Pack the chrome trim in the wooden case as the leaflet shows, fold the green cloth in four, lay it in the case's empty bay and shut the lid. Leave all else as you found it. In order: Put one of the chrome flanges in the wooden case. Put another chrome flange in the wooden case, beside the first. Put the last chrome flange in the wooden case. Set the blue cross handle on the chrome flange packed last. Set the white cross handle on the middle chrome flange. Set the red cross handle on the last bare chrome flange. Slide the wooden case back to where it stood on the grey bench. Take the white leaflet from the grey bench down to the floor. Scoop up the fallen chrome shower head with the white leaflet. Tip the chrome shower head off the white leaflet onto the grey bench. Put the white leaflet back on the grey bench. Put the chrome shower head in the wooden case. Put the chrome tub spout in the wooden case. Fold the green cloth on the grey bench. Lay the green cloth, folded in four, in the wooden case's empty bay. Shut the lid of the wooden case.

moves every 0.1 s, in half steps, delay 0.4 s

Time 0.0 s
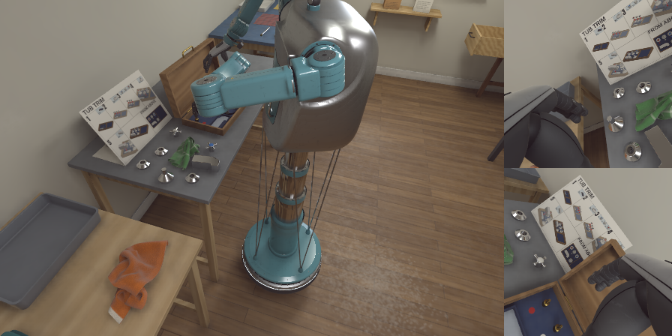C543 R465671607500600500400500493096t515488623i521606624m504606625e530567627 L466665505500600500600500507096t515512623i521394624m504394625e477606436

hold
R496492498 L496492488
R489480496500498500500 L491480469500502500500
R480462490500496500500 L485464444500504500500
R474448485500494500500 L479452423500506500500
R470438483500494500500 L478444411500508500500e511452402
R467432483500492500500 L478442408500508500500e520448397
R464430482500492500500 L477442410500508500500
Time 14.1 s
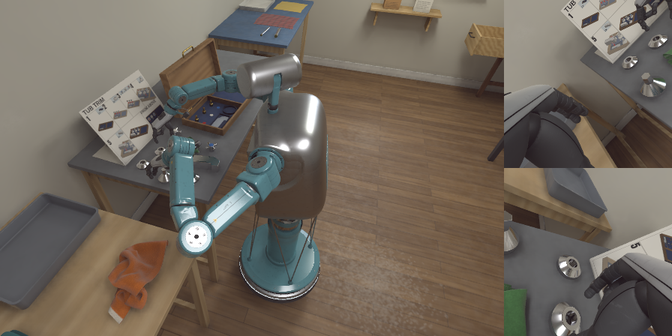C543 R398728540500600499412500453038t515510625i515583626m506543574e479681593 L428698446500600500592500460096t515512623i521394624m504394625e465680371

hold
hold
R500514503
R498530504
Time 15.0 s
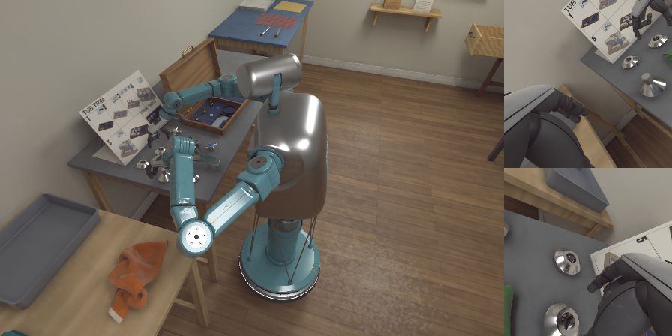C543 R395735540500600500412500453054t515499625i515594626m506543574e477686590 L428698446500600500592500460096t515512623i521394624m504394625e465680371

R500518500
R500510500
hold
Rt500505500i500496500
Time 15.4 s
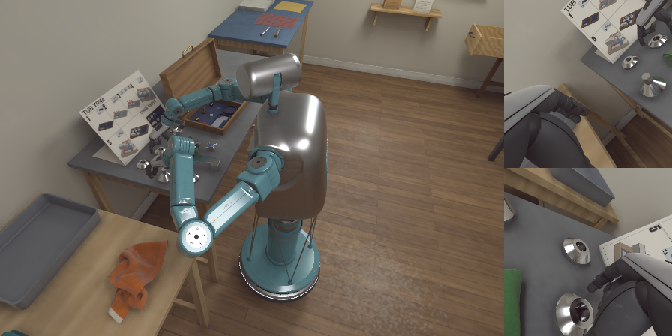C543 R395743541500600500412499453054t515499625i515594626m506543574e478689589 L428698446500600500592500460096t515512623i521394624m504394625e465680371

Rt500512501i500488501m500500497
Rt501520501i501481501
Rt501516500i501485500m500500497
Rt501512499i501490499m500500497
R500496500m500500497
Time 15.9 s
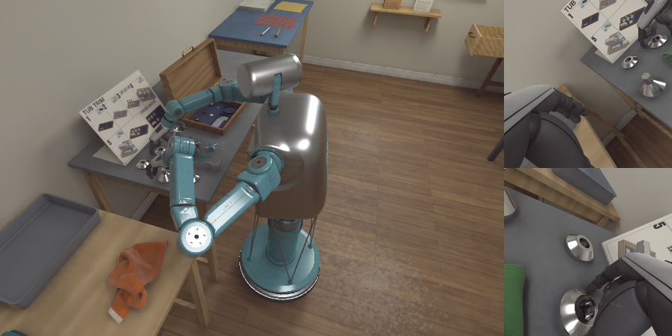C543 R395745541500600500412500453053t515500625i515593626m506543574e478690589 L428698446500600500592500460096t515512623i521394624m504394625e465680371

R500476500t500512499i500490499m500500497e496480505
R508452514t500512498i501487498m500500497
R523438538m500500497
R537442565t500513498i501487498m500500497
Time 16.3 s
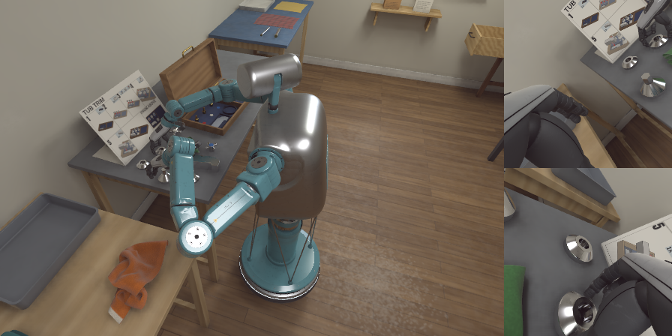C543 R395745541500600500412499453038t516510625i516582626m506544570e478690589 L428698446500600500592500460096t515512623i521394624m504394625e465680371

R546460583499502498500
R553478593t500514499m500501498
R554486597500504497500
R552488599502504499500e571486554
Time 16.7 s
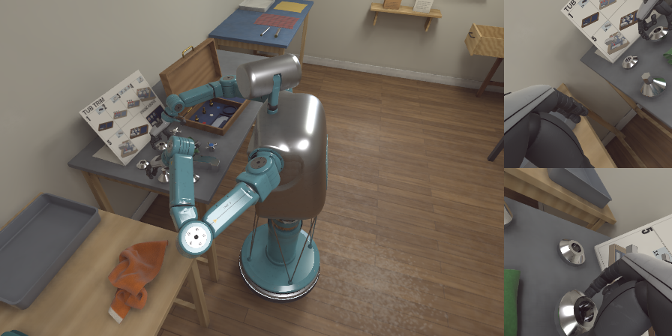C543 R398735546499600500412499453037t516510624i516581625m506544566e482684597 L428698446500600500592500460096t515512623i521394624m504394625e465680371

R549492598500504500500e571486547
R549494598500504500500
R552494599
R554494597500498497500
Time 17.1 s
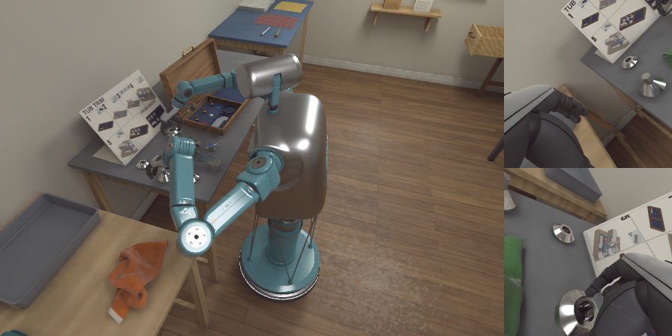C543 R409730565500600500411500455037t515511624i516581625m506544564e497682609 L428698446500600500592500460096t515512623i521394624m504394625e465680371

R554494597
R554496597500496500500
R552494599
R551494597
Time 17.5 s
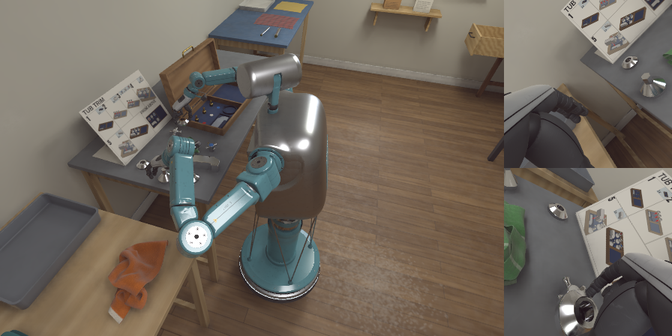C543 R420728586500600500410500456037t515511624i516581625m506545564e511680617 L428698446500600500592500460096t515512623i521394624m504394625e466680371

R548496597
R542504586
R533514563
R521518537
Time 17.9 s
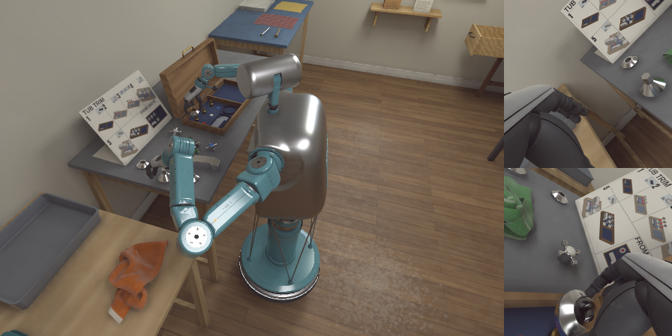C543 R431727607499600500411499454037t515511624i516581625m506545564e524679621 L428698446500600500592500460096t515512623i521394624m504394625e466680371

R506510515
R501502504502500499500
hold
hold
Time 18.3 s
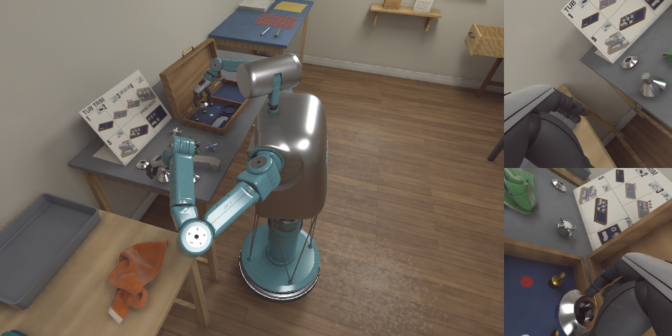C543 R439729622500600500411499454037t515511624i516581625m506545564e529679621 L428698446500600500592500460096t515512623i521394624m504394625e465680371

R497512500
R494522499
R496530498e494504499
R499532498e493502500
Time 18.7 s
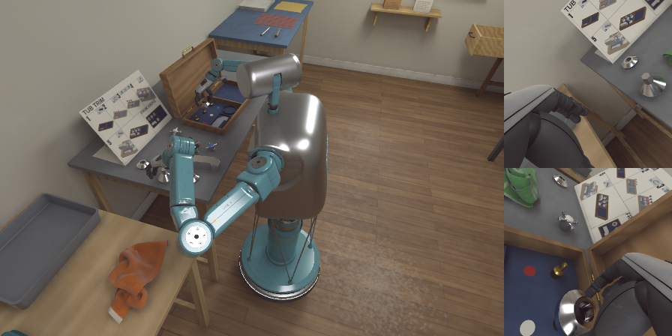C543 R439729624500600500411500454037t515511624i516581625m506545564e529679621 L428698446500600500592500460096t515512623i521394624m504394625e465680371

R500530500
R501532502
R500528500
R500522500
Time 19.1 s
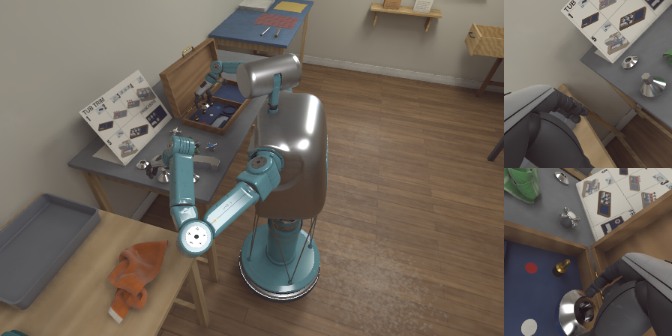C543 R439734623500600500411500454037t515511624i516581625m506545564e527679621 L428698446500600500592500460096t515512623i521394624m504394625e465680371

R500520500
R500514500
hold
R500502500t501509500i500490500m500500499
